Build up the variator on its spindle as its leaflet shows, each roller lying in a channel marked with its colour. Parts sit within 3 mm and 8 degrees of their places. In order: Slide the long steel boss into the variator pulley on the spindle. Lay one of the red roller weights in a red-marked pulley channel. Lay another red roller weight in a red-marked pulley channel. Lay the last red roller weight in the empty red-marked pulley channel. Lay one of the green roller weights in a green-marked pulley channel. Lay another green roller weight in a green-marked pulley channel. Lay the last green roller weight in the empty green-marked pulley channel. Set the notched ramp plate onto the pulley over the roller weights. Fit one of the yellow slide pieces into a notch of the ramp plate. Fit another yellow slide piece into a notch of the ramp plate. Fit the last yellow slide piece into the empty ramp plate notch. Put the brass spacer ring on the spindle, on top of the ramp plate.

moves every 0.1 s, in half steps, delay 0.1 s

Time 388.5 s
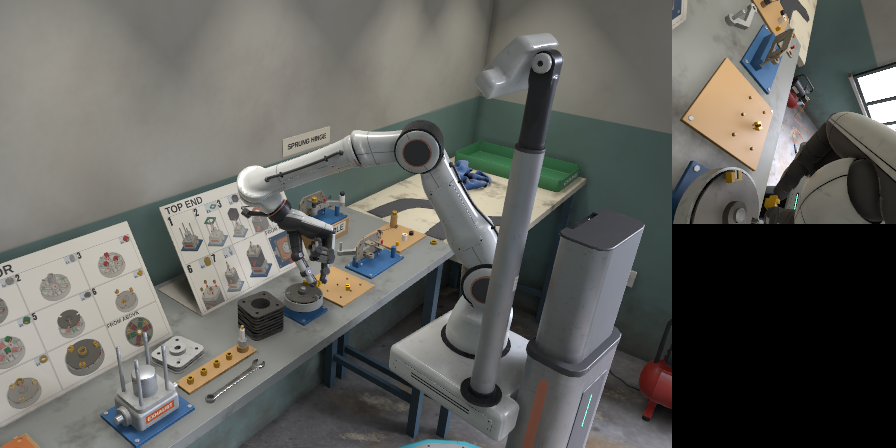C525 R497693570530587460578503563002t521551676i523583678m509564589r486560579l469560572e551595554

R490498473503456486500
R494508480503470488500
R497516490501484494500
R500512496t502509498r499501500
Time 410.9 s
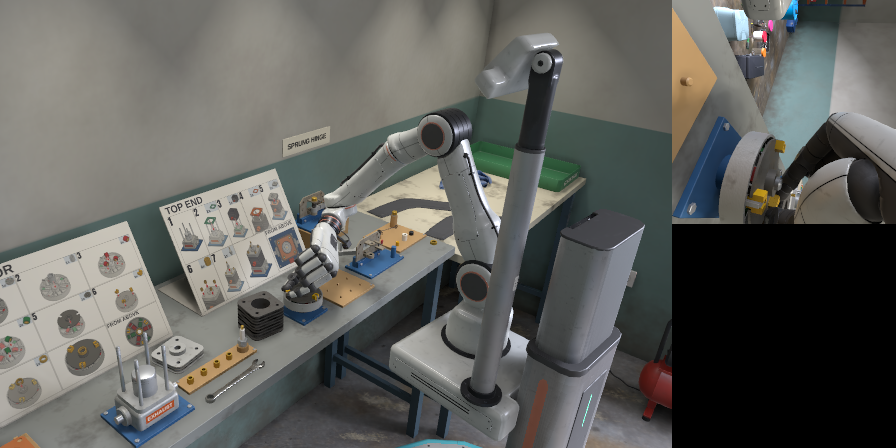C525 R480700567426555461544495410002t522550676i522582678m509564589r486561579l469559572e567591571

R510496501493500513500
R508496501493498513500
R502500500
R498502498500500502500
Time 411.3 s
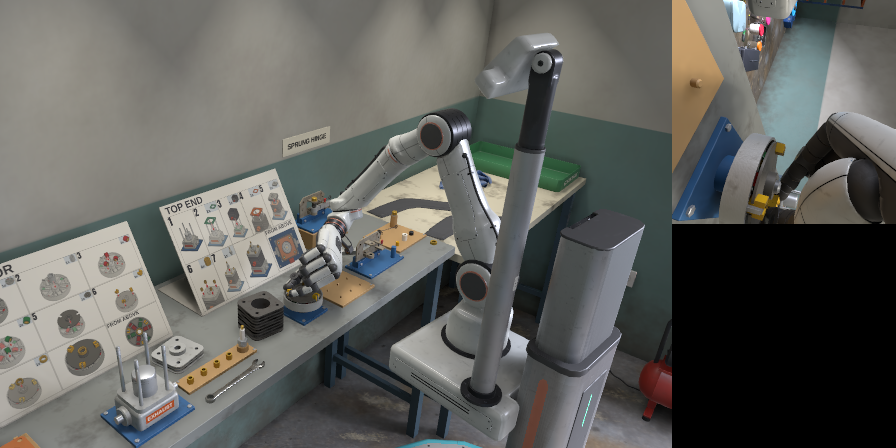C525 R481699567422547459544495411002t522550676i522582678m509564589r486561579l469559572e567592572

R498504498
R500504498502502496500
R500502498507502485500
R500498498510500477500
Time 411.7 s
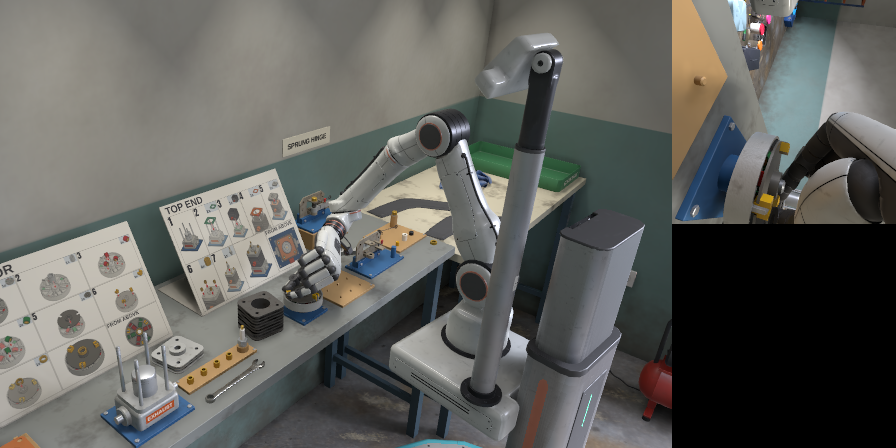C525 R481701567423550460543495410002t522550676i522582678m509564589r486561579l469559572e566592573

R500498498509500483500
hold
hold
hold
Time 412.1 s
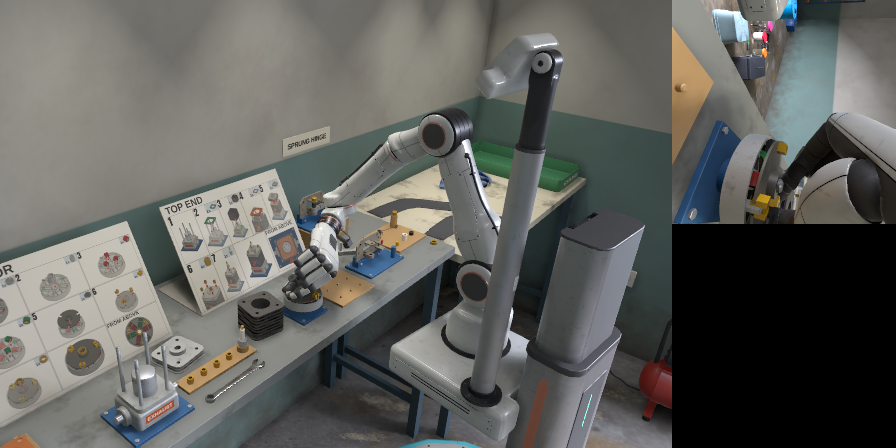C525 R481701567428559463543495410002t521550676i522583678m509564589r486561579l469559572e567590570

hold
R502502500
R502504500
hold
hold
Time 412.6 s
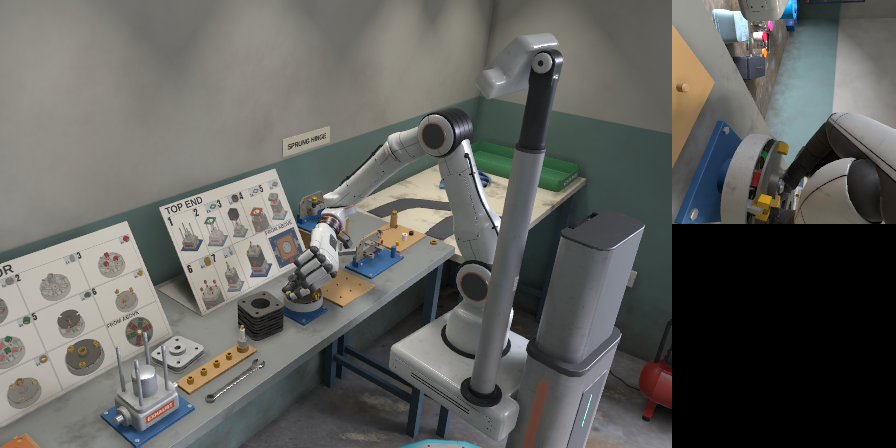C525 R480701567428559463543495410002t521551676i522583678m509564589r486561579l469559572e567591570

R502500500
R502496500
R500494500
R500492500
